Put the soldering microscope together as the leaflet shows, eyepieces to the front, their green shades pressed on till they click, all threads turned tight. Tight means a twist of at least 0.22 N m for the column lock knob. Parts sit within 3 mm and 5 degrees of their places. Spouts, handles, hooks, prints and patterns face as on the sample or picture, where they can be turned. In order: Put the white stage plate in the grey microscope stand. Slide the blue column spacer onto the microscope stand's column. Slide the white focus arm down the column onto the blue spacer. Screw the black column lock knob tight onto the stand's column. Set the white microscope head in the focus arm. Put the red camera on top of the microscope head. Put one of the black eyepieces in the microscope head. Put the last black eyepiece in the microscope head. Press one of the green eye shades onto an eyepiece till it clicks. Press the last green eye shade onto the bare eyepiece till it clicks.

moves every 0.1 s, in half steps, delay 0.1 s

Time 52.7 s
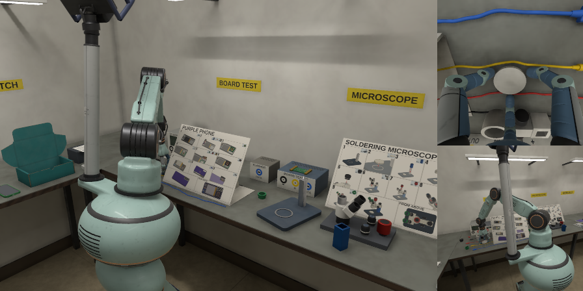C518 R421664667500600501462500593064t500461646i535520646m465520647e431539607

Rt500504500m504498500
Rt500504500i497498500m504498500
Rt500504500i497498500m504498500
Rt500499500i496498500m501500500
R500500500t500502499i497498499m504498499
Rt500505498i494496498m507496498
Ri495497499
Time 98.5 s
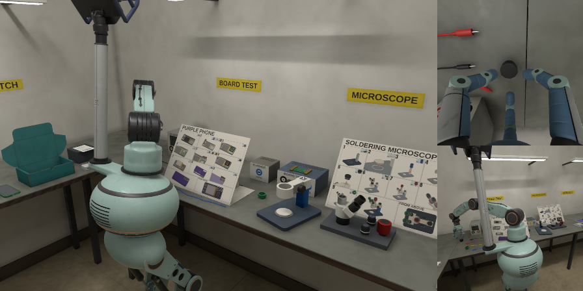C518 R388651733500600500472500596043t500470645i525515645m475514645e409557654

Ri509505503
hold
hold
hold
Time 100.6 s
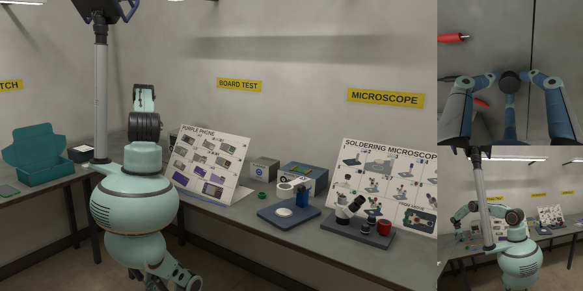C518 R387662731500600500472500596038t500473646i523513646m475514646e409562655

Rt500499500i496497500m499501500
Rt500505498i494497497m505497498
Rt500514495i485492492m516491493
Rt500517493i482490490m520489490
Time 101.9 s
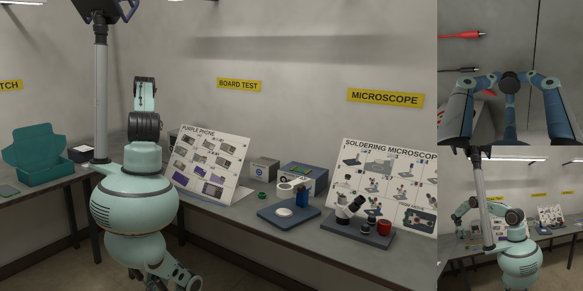C518 R392652729499600500469500595033t500476646i520512646m477513646e412551653

R577440449500476498500t500520491i476486486m525484486
R581446448498474498500
R584452451498472500500
R588456454498472500500
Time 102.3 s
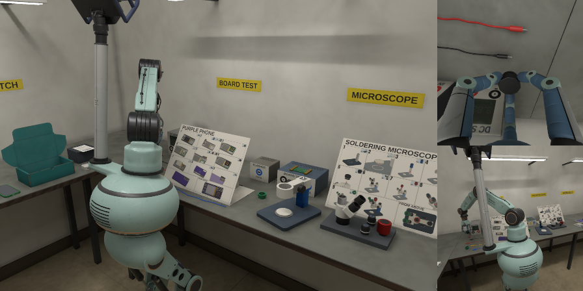C518 R408639718500600501454499589033t500476646i519511646m477513646e422531645

R591458456498472498500
R591462458498472498500
R594464461498472500500
R597468465498472500500
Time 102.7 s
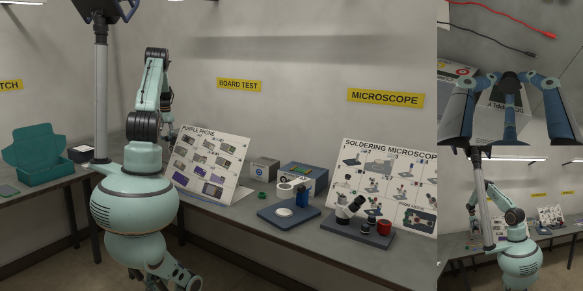C518 R428630709500600500436499577033t500476646i519512646m477513646e432519637

R600472468500472498500
R600474468500472498500
R601476468498472498500
R603480467498472498500
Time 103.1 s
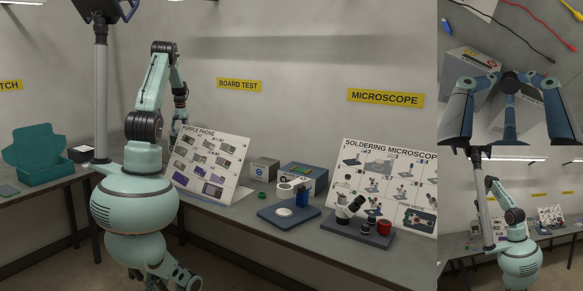C518 R449624702499600500421499562033t500476646i519512646m477513646e442513630

R601484468500474500500
R601484468500474500500
R601486464500472498500
R600488462500472498500
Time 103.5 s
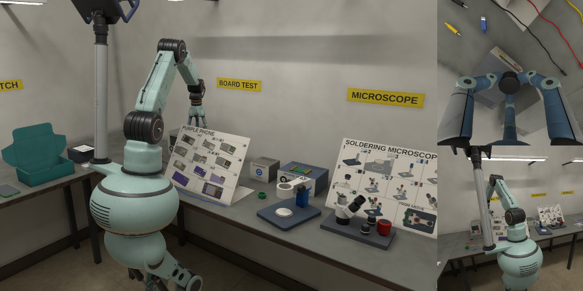C518 R471620695499600500410499544033t500476646i519512646m477513646e451511625

R598490460500472500500
R599490458500472500500
R601492458500472498500
R597492458500472498500
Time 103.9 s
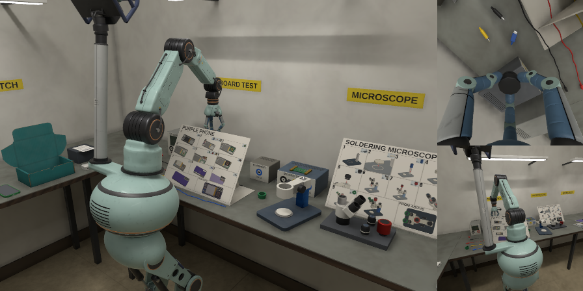C518 R493617687499600501403499524033t500476646i519512646m477513646e459510620

R599492456500472498500
R597492455500472498500
R599492456500472498500
R599492456500472498500
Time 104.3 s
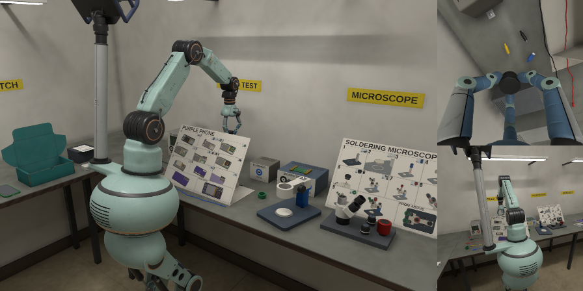C518 R515616677500600501400500503033t500476646i519512646m477513646e468512616

R597494456500474498500
R593492457500476500500
R582494462500482500500
R567496469500490498500
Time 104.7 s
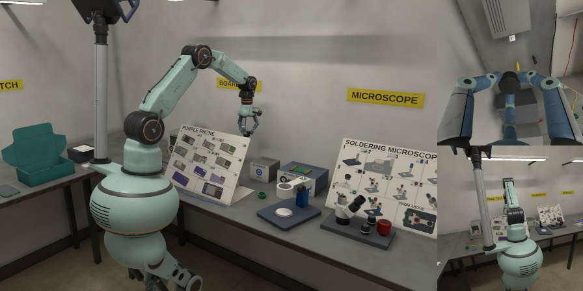C518 R536614668500600501401500484033t500476646i519512646m477513646e478517614

R547496480
R528498488
R513498493
hold
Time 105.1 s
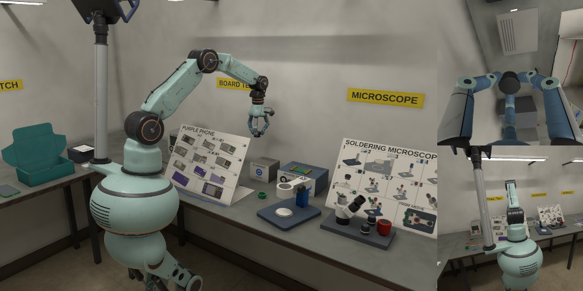C518 R547613663500600501402500479033t500476646i519512646m477513646e483521612

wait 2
Rt499520491i477487487m526484485
hold
B499498500
B497496501
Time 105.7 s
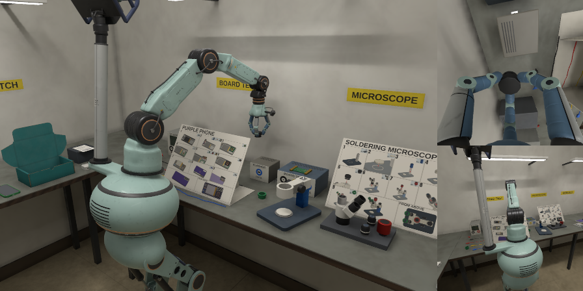C518 R548613663501600501402501479033t500476646i519512646m477513646e483521612

B496494503
B494491504
B492488504
B491485505
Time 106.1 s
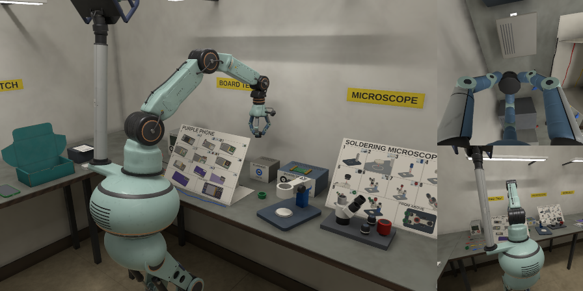C518 R548613661501600501402501479033t500476646i519512646m477513646e484521610

B489483506
B488481507
B486479508
R500500500 B485476509
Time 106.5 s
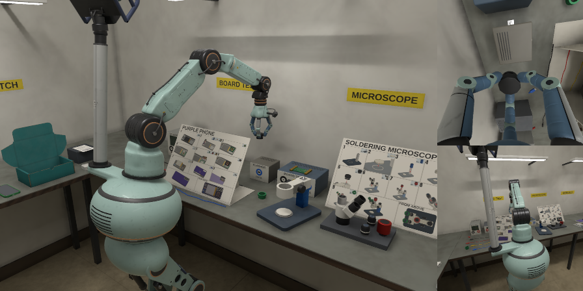C518 R549613654501600501403501477033t500476646i519512646m477513646e487521600

B484474510
B483472510
B481470511
B480468512
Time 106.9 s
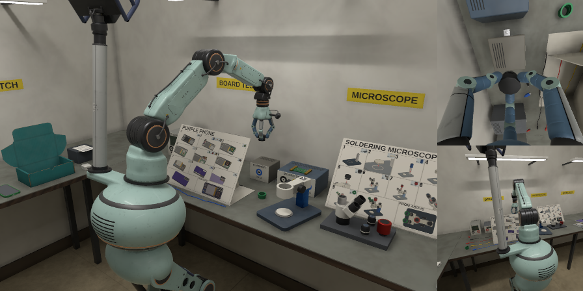C518 R551613646501600501403501474033t500476646i519512646m477513646e489521592

B479467512
B478465513
B477464513
B477463514
